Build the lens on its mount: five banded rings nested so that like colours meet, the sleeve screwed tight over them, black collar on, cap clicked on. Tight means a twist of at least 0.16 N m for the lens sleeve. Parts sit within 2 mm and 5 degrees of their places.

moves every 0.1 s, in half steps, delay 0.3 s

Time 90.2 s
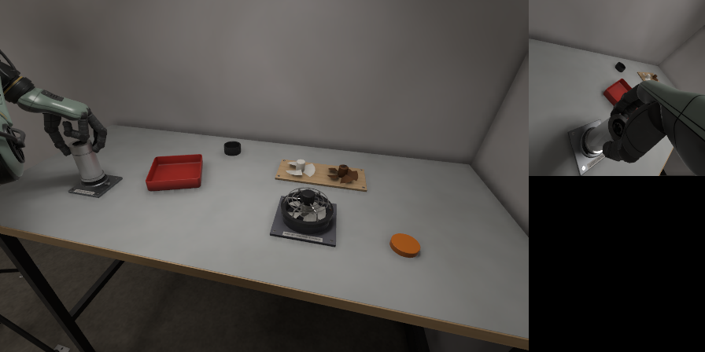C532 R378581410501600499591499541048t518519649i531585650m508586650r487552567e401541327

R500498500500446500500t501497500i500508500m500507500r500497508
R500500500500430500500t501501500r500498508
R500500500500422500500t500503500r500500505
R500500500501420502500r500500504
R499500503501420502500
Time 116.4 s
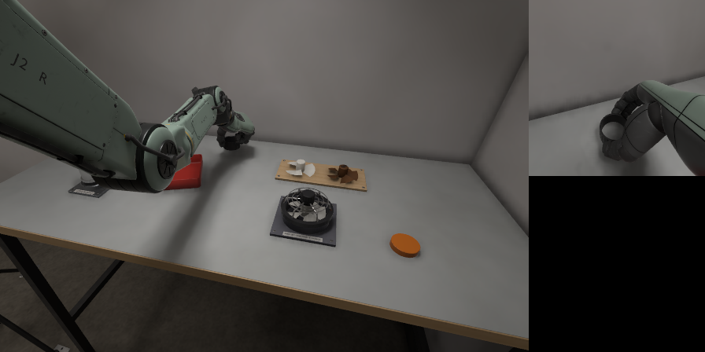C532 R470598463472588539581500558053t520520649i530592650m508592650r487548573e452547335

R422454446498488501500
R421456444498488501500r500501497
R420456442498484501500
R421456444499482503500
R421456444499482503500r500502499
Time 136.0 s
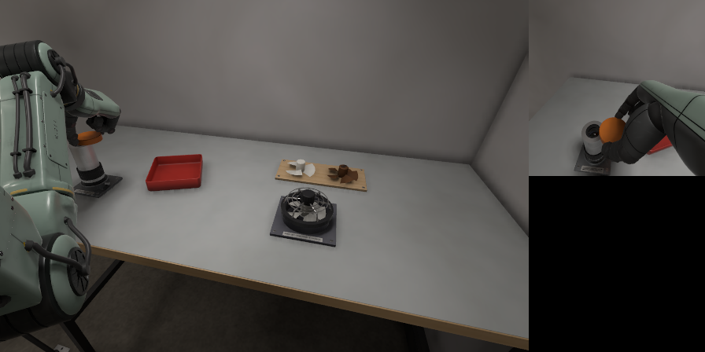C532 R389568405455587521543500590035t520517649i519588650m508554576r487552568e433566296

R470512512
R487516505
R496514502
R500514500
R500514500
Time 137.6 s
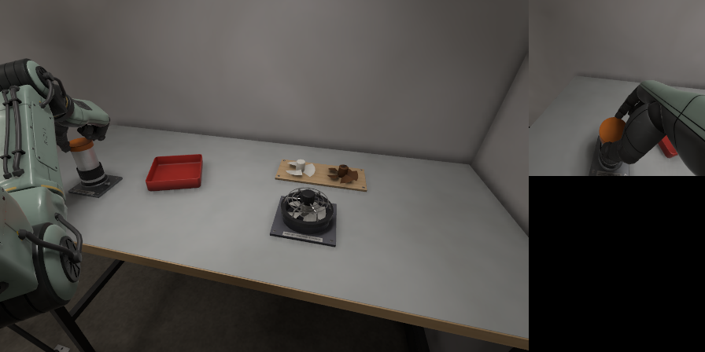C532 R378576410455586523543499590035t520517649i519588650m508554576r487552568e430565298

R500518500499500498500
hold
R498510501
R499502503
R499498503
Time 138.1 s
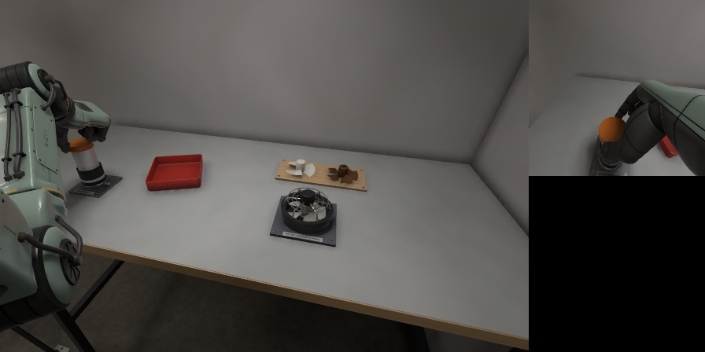C532 R378577410455586523542498591035t522517649i519588650m508554576r487552568e430565298

R500494500
R500494500
hold
hold
R500498500t500522497i503477495
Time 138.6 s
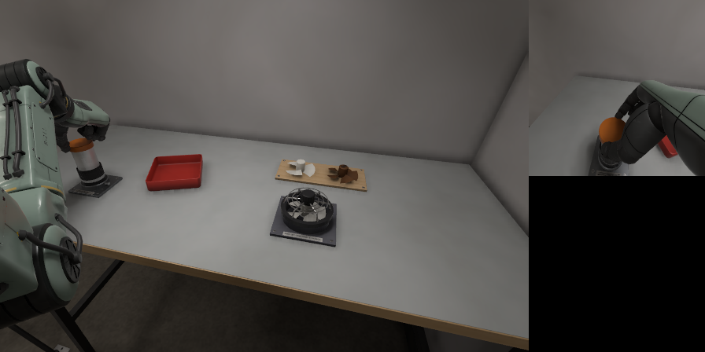C532 R378576410456587522543498590035t521517649i519588650m508554576r487552568e430565298

R501500502500498500500t500507500i501492499
Rt500499500i500501500
hold
Ri500501500
Rt500501500i500501500
Rt500498500i500503500
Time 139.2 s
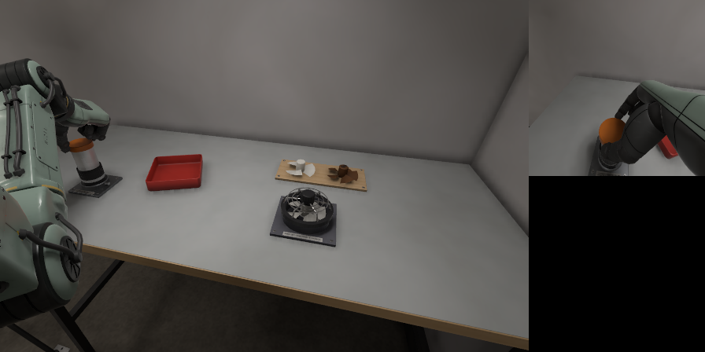C532 R378576410455587522542498591037t520515649i519588650m508554576r487552568e430565298

Rt500495500i500509500m500499504r500498503
Rt499492500i500511500m500499507r500497507
Rt499492500i500512500m500500507r500497508
R499494498t500492500i501510500m500500507r500499507
R501486497t500496500m500500507r500499505
R507466495t500499500
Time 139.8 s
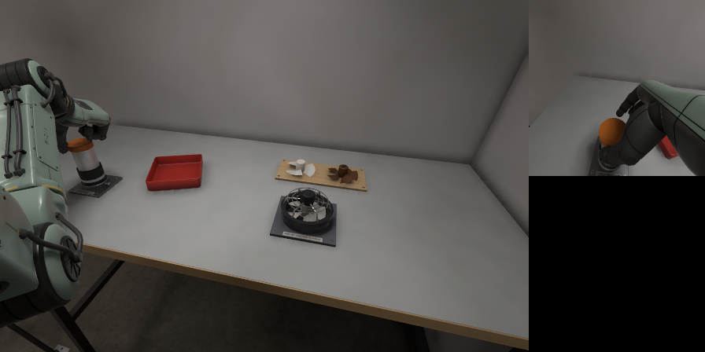C532 R378576410455587522542498591049t520508649i519599650m508553581r487549572e430565298

R513448488t500502500r500500502
R522440465
R533440439500500500500
R537446426m500500501
R533458428
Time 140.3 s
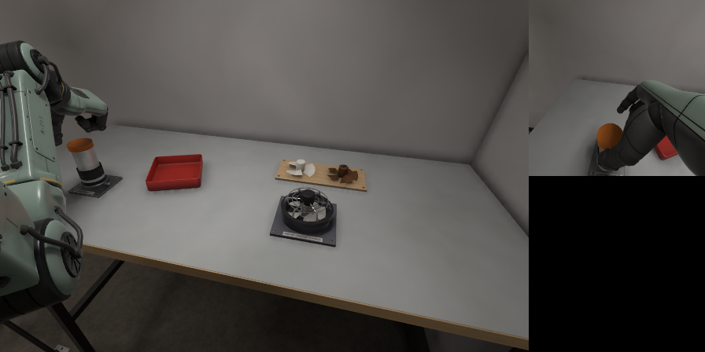C532 R380567408455587522542498591057t520504649i520607650m508553589r487548579e429565300

R523472445
R514484466
R508492482
R503494490
R502498495
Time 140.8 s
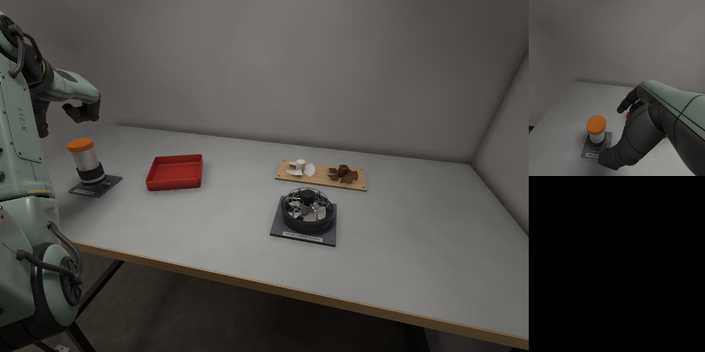C532 R389555390455586523542498591057t520504649i520607650m508553590r487549579e433567292

hold
R500500500
R500500500500502500500
R500500500
hold
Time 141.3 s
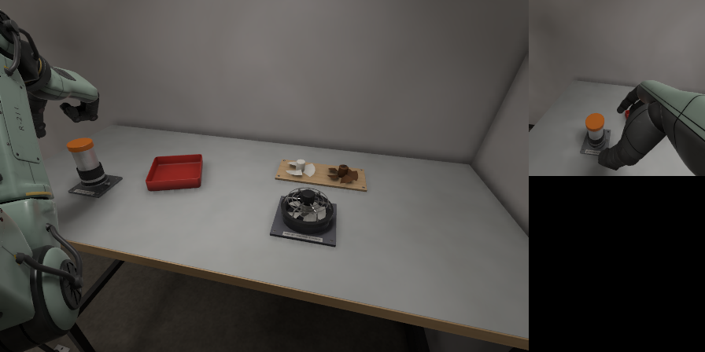C532 R390554389455587522542498591057t520504649i520607650m508553590r487549579e433567291

hold
hold
hold
hold
hold
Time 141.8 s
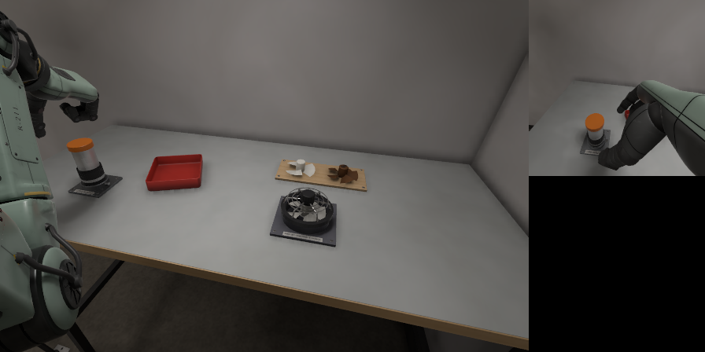C532 R390554389456587523543498590057t520504649i520607650m508553590r487549579e433567291

hold
hold
hold
hold
hold
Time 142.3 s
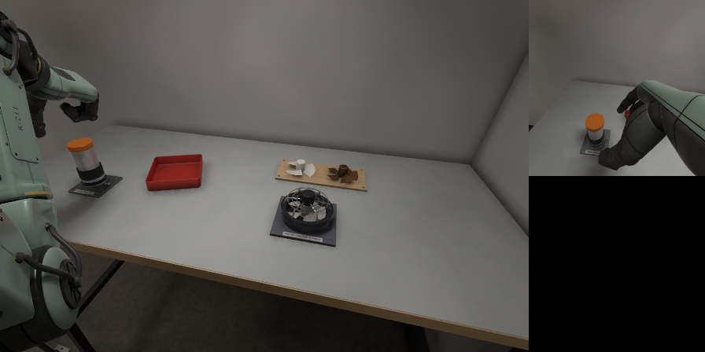C532 R390554389456587523543498590057t520504649i520607650m508553590r487549579e433567291

done
